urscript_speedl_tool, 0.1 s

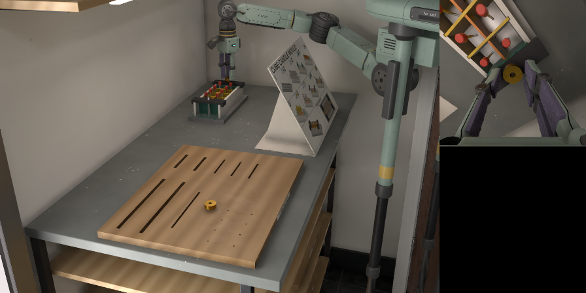R 16 585 1924, 0 100 0, -49 0 87, 35. Base. Camera 690, -1 42 91, 100 3 0

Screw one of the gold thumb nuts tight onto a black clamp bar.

speedl(in_tool([0.000, 0.000, 0.000, -0.01, 0.00, -2.15]), a=5)
rq_move(181)
set_base([0.000, 0.000, 0.00])
